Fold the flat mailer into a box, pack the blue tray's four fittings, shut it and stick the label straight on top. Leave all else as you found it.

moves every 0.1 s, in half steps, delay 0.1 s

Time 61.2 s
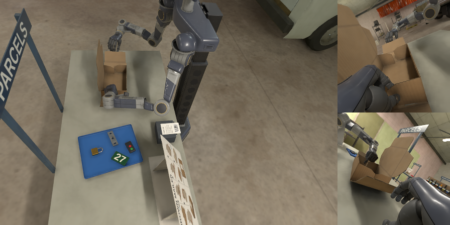C553 R438765582493579440471440425047t515516624i521578626m504578625r488580622l472581609e512739599 L455767475515590540534533412000t516457623i517446625m506455563r490457555l478458551e528723421

hold
hold
R500500500
hold
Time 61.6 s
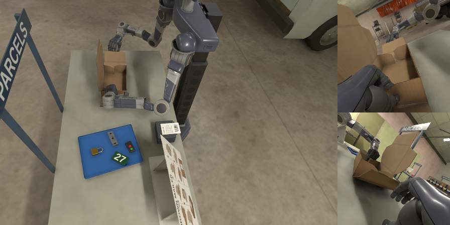C553 R438768581493580440471441425047t515516624i521578626m504578625r488580622l472581609e512739598 L455767475515590540534533412000t516457623i517446625m506455563r490457555l478458551e528723421

hold
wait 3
R501486480
R504472459
R505468449
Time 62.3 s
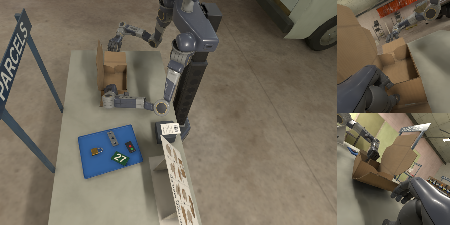C553 R438766578493580440471441425047t515516624i521578626m504578625r488579622l472581609e512739597 L455767475515590540534533412000t516457623i517446625m506455563r490457555l478458551e528723421

R506468451
R506462451m500501501
R505456449499498503500
R502456444499488510500m499501501
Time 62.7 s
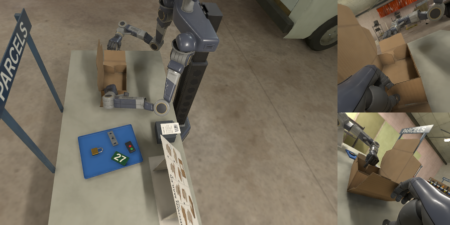C553 R440758567493580440471441424048t515516624i521578626m504578625r488579622l472581609e516742592 L455767475515590540534533412000t516457623i517446625m506455563r490457555l478458551e528723421

R499460439502476518500
R498468435501472521500e480494513
R499474432501472521500
R499484429501472521500
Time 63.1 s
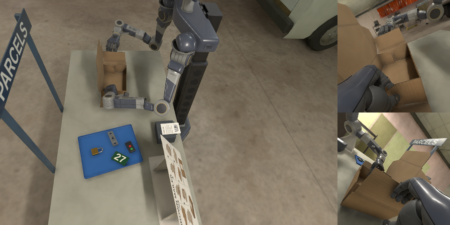C553 R440750554493580440492440421048t515516624i521578626m503578626r488579622l472581609e514741592 L455767475515590540534533412000t516457623i517446625m506455563r490457555l478458551e528723421

R500494426501472521500
R500508431501476521500
R499518439500482519500i501503499m501500499
R499526455499490517500
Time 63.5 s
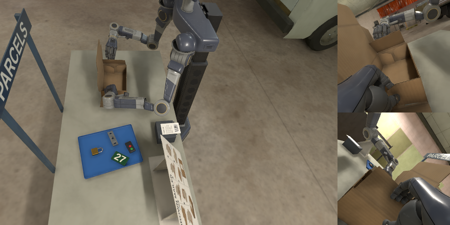C553 R440750539492580440517442421046t515516624i521575625m503579626r488579622l472581609e509740592 L455767475515590540534533412000t516457623i517446625m506455563r490457555l478458551e528723421

R499532469500498514500i501505500
R508538476510504515500i500506501
R514540477519508519500i500506501
R509530485522508519500
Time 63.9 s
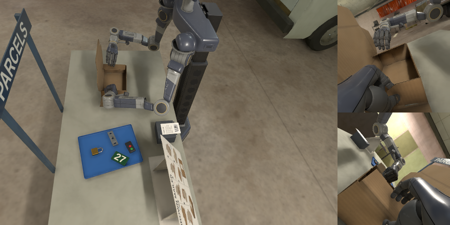C553 R440756532484581443525448419048t515516624i521579625m504579625r488579622l472581609e511741589 L455767475515591540534533412000t516457623i517446625m506455563r490457556l478458551e528723421

R502518492518508517500
R498512494516508514500t500502500i500501500r500497500l500497500
R497512495515506512500t501506500i500496500m500499500r500495500l500496500
R498510497512504507500t501508499i500495500
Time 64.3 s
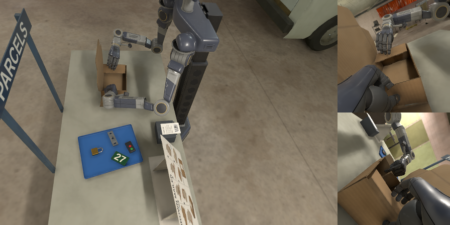C553 R441760531471584455526462411051t515515624i521583625m504579625r488578622l472579609e517743585 L455767475515591540534533412000t516457623i517446625m506455563r490457556l478458551e528723421

Ri500494500
R497504499
hold
hold
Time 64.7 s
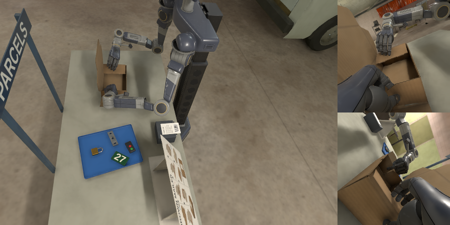C553 R440760531468585459526466410048t515516624i521581625m504578625r488575622l472577609e518744584 L455767475515591540534533412000t516457623i517446625m506455563r490457556l478458551e528723421

R497516495512508507500
R493528493526514514500 Lt503475487i505528485
R493534493531514515500t500505500 L503520498t501491497i501510497
R494536494529514512500t500506500i500497500m500498500l500499500 L503516498t500501500i500499500
